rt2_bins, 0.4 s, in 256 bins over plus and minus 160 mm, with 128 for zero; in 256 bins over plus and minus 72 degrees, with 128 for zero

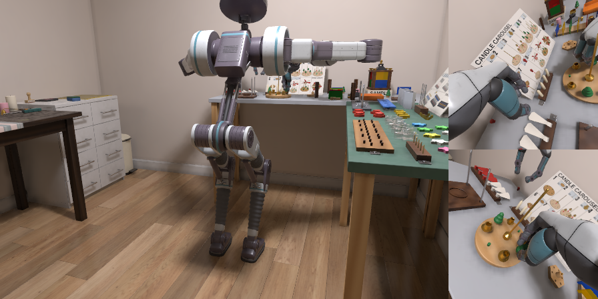R 664 -159 866, 12 1 -99, 88 47 11, 12, tips 22 42 153, 34 73 155, 9 76 153. L 816 69 965, -1 0 -100, -70 72 0, 30, tips 21 -33 153, 34 -83 154, 9 -83 154. Base. Camera -1533 -490 1032, 91 33 -26, 33 -94 -2

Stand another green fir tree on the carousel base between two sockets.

0 128 128 123 128 128 128 255 128 128 128 128 128 128 128 128 128 128 128 128 128 128 128 190 128 128 128 128 128 128 128 128 128 128 128 128
